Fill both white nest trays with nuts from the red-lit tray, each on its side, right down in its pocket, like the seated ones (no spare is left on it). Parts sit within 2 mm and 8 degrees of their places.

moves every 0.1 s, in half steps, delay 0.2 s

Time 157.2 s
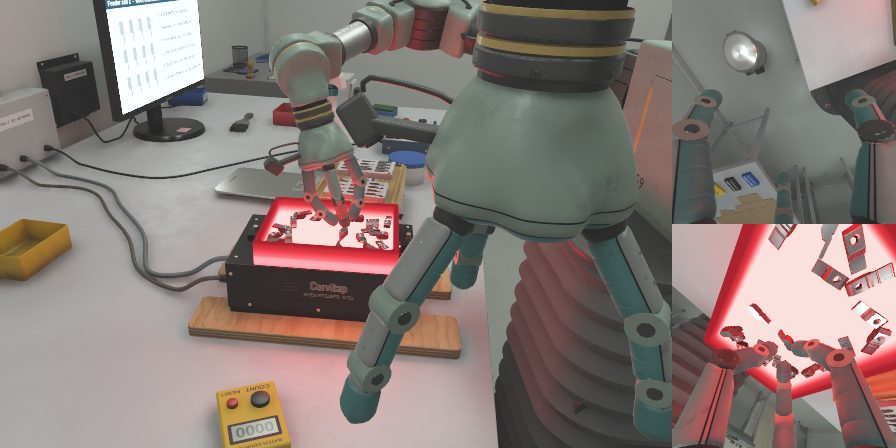C526 R503587436529595486493516598019t500483646i516509647m485508647e537517491 L521545304500600500505500600142t500582647i571459647m429459647e576507265

R511482498506444540500
R510500500508444540500
R508516500508454532500
R506526501508464524500
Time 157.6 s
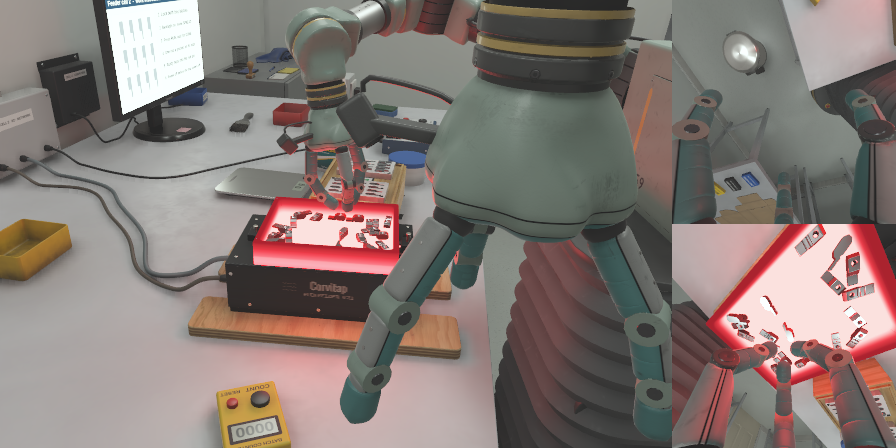C526 R503581436516598493470512595018t500483646i515508647m485508647e540510492 L521545304500600500504500600142t500582647i571459647m429459647e576507265

R504524501505478515500
R504518501
hold
hold
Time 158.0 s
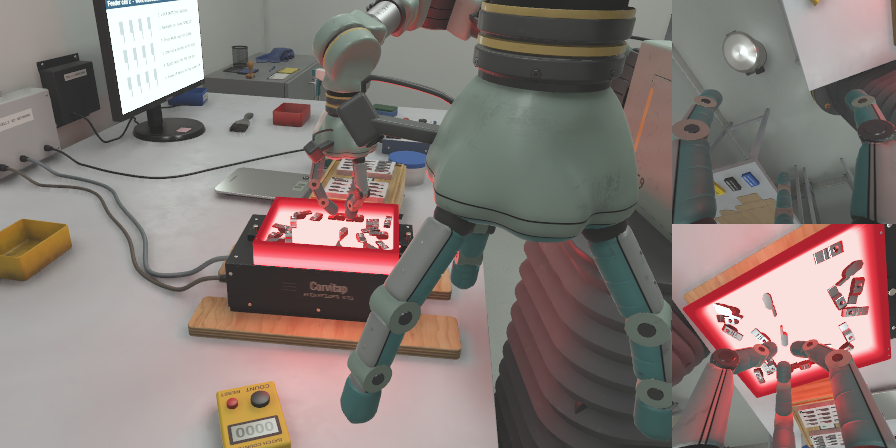C526 R503584436501600500448501586018t500483646i515508647m485508647e541509493 L521545304500600500504500600142t500582647i571459647m429459647e576507265

hold
hold
R504512503500502500500
R504524503500504500500
R504528503
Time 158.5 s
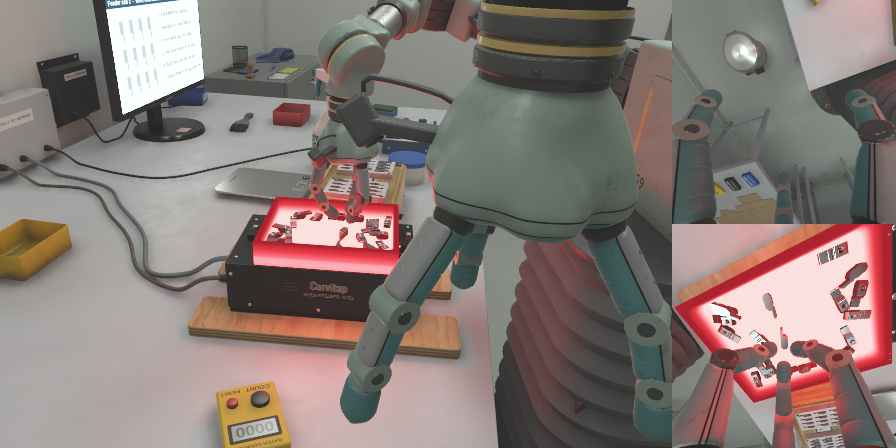C526 R503585436500600500447500585018t500483646i515508647m485508647e541509494 L521545304500600500505500600142t500582647i571459647m429459647e576507265

R502524502
R502516502
R502510500t500503500i496498500m504498500
Rt500504500i495497500
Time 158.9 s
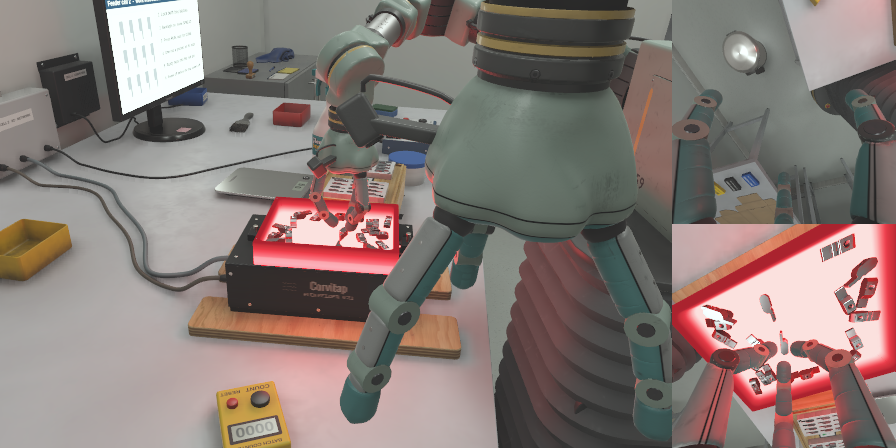C526 R503589436500600500448500586018t500483646i515508647m485508647e540512494 L521545304500600500504500600142t500582647i571459647m429459647e576507265

Rt500504500i495497500m505498500
Rt500504501i495497500m505497500
Rt500504501i495497500m505497500
Rt500505500i495497500m501500500
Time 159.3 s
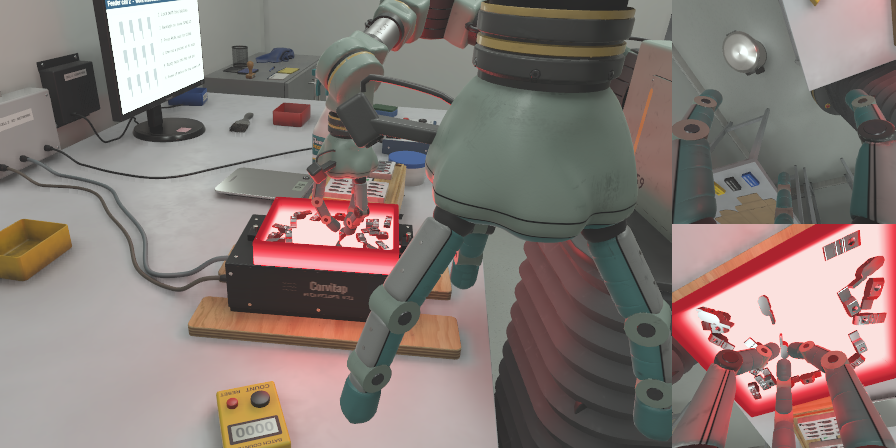C526 R503591436500600500448500586010t500486646i511506647m489507647e540513493 L521545304500600500505500600142t500582647i571459647m429459647e576507265

Rt500506499i499500499
R504500503t500506499
Rt500504498i493496496m506496497
Rt500507496i488492494m512493494
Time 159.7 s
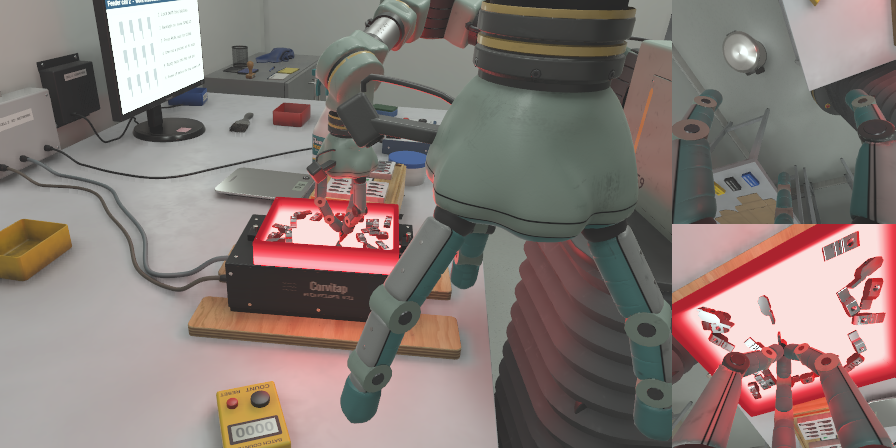C526 R503591436500600500448500586003t500491647i508504648m491505647e540513493 L521545304500600500504500600142t500582647i571459647m429459647e576507265

Rt500509494i484489490m515490491
Rt500510494i484490490
hold
Rm514493491
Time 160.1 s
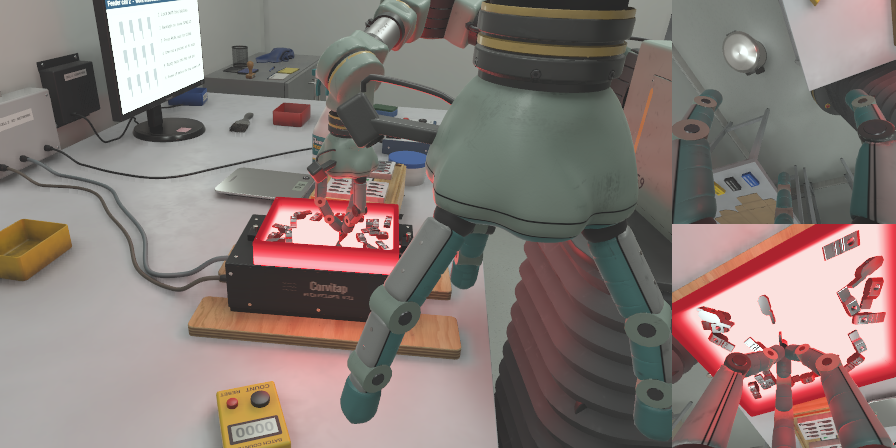C526 R503591436500600500448500586001t500492647i507505647m493504646e540513494 L521545304500600500504500600142t500582647i571459647m429459647e576507265

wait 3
R502492502
R502484502
R502470500t500509495i487491491m512494493
R502460500t500507496i489492493m509496495
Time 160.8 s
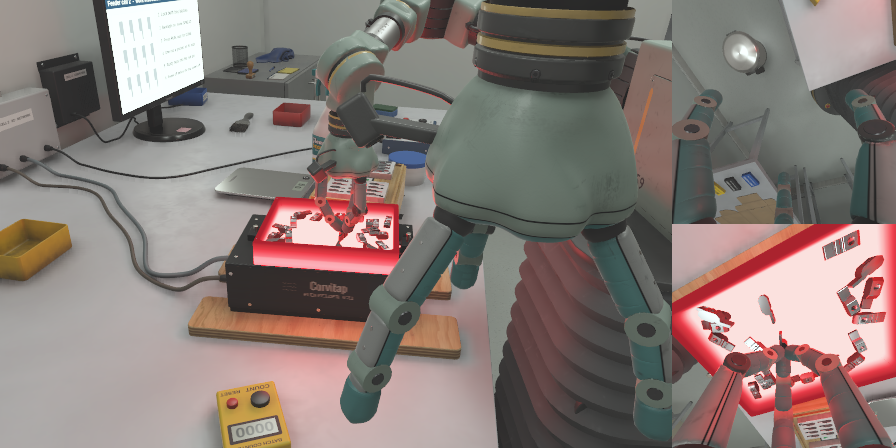C526 R503591436500600500448500586000t500492646i507505647m493503646e540513494 L521545304500600500504500600142t500582647i571459647m429459647e576507265

R504462501
R504468503
R502478502
R502484502
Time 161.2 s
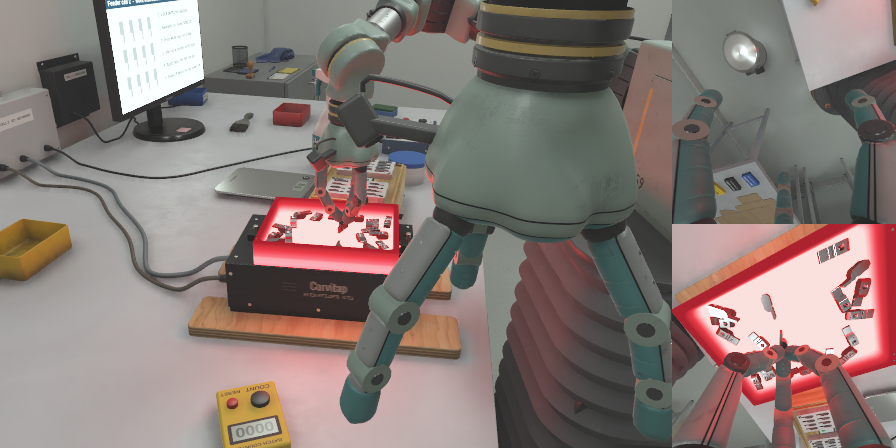C526 R503586436500600500449500586000t500492646i506505647m493503646e541510494 L521545304500600500504500600142t500582647i571459647m429459647e576507265

hold
hold
hold
hold
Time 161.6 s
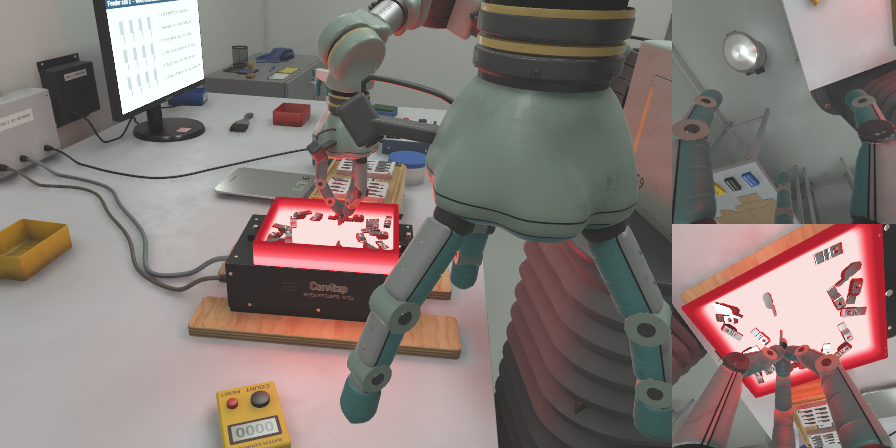C526 R503583436500600500448500586000t500492646i506505647m493503646e541508494 L521545304500600500504500600142t500582647i571459647m429459647e576507265

R504478511500512500500
R504460523500528500500
R506448544498554500500
R508450563498576500500
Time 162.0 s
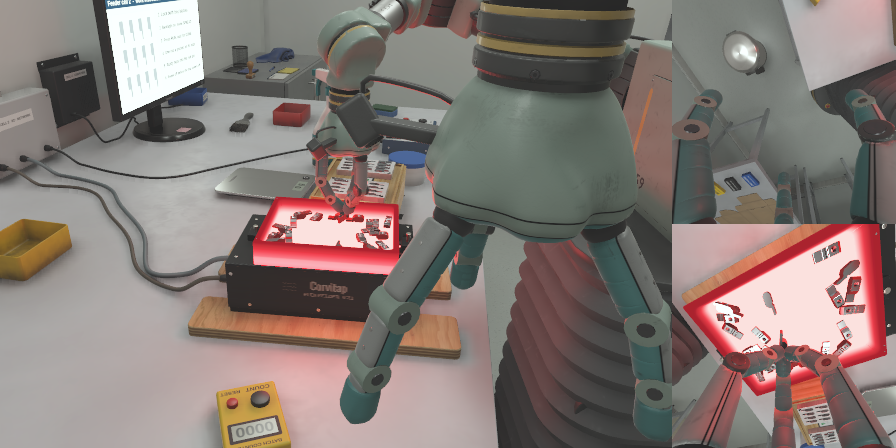C526 R504582436500600500451500587000t500492646i506505647m493503646e542508494 L521545304500600500504500600142t500582647i571459647m429459647e576507265

R511456580500596500500
R511464590500608500500
R512472594500614500500t500508496m510495494e548492558
R512478596500618500500t500509495i488491491m511495493
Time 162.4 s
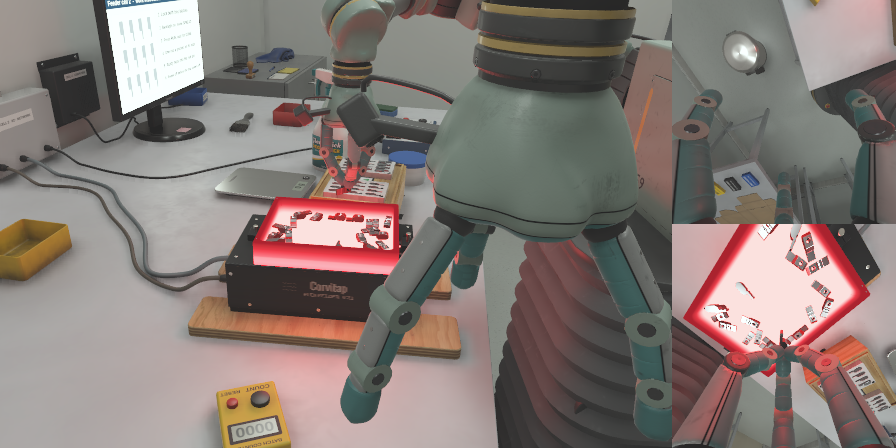C526 R505574446500600500492500600000t500492646i506505647m493503646e547505500 L521545304500600500504500600142t500582647i571459647m429459647e576507265

R512484596500618500500t500510494i486490490m513494492
R512488596500618498500
R512492596498618498500
R512494596500618498500
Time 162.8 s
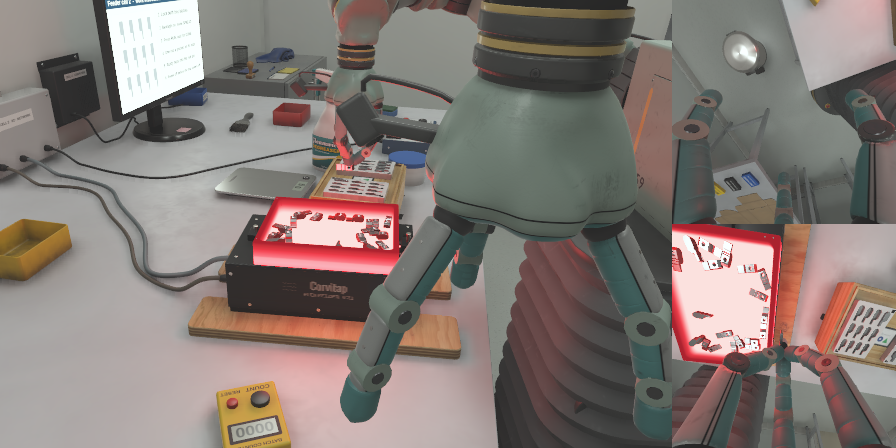C526 R506571462500600499555501584000t500492646i506505647m494503646e555504510 L521545304500600500504500600142t500582647i571459647m429459647e576507265

R512498596500618500500
R512498594500618500500
R512500594500618500500
R512504594500618498500
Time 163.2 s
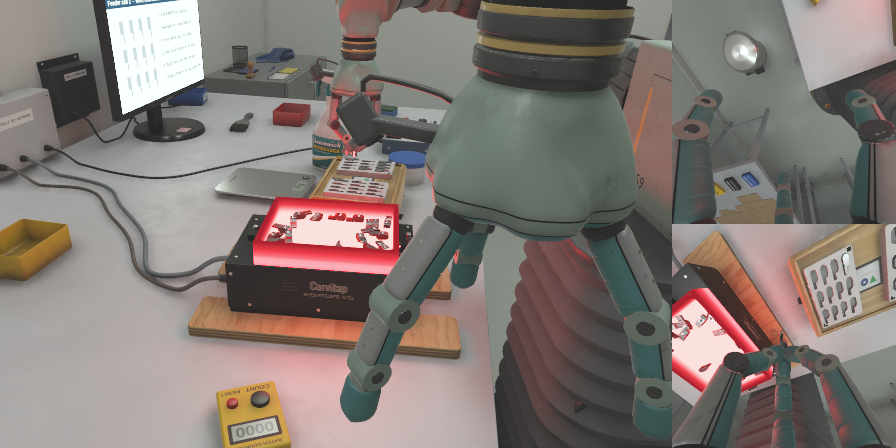C526 R508570477500600499595500532000t500492646i506505647m494503646e563507519 L521545305500600500504500600142t500582647i571459647m429459647e576507265

R512506594500618498500
R512510594500620498500
R512512594500618498500e537522530
R512516594500618498500e535524527
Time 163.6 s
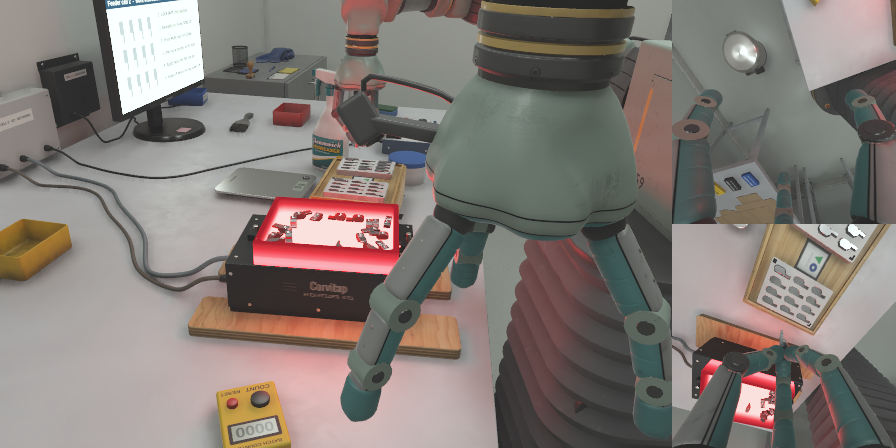C526 R510571492500600499594500467000t500492646i506505647m494503646e571511526 L521545305500600500504500600142t500582647i571459647m429459647e576507265

R512518594500618498500e532526525
R512522594500618498500e528528522
R512526594500618498500e527526520
R512532594500618498500
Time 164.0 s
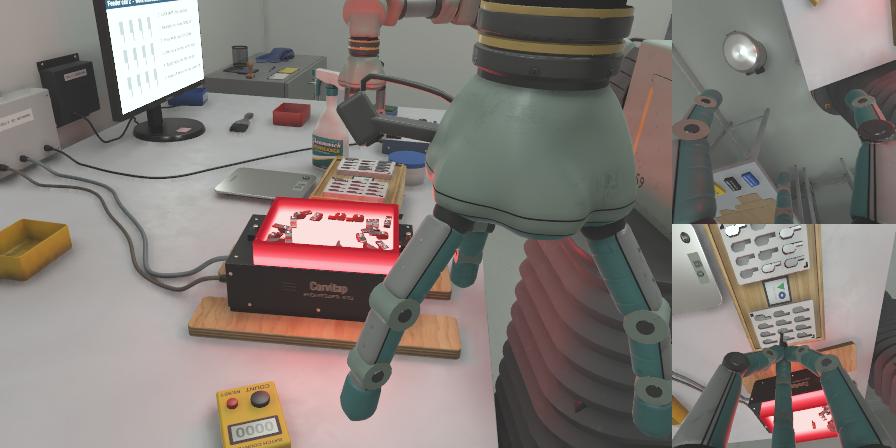C526 R511574508500600498553499415000t500492646i506505647m494503646e578515531 L521545305500600500504500600142t500582647i571459647m429459647e576507265

R512540594500618498500
R511550592500616498500
R510558584500606498500
R510566573500592498500
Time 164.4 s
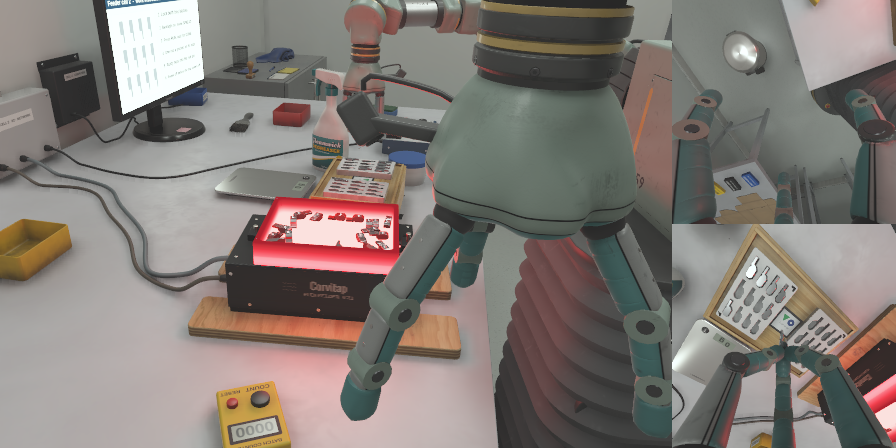C526 R513580523500600498490498401000t500492646i506505647m494503646e583520535 L521545305500600500504500600142t500582647i571459647m429459647e576507265

R508564553500566500500t500507497i490492494m509496495
R506558532500544500500
R503540515
R503524505i490492493
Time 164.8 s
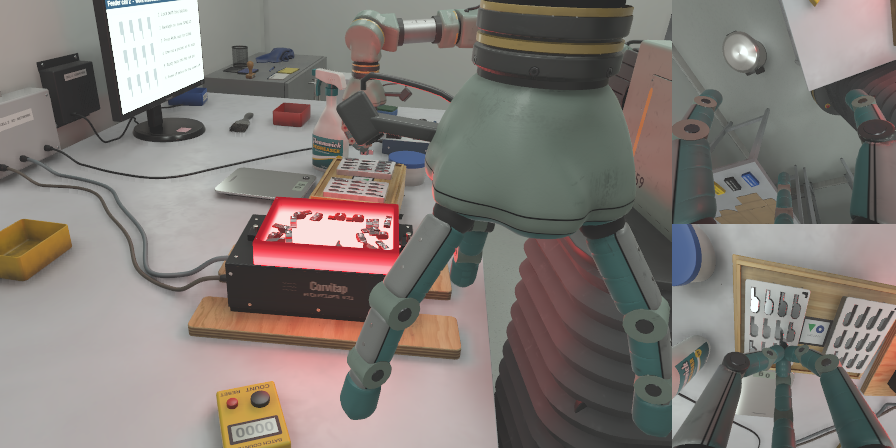C526 R514591534500600497444498417000t500492646i506505647m494503646e585526537 L521545305500600500504500600142t500582647i571459647m429459647e576507265

R502512500
hold
hold
hold
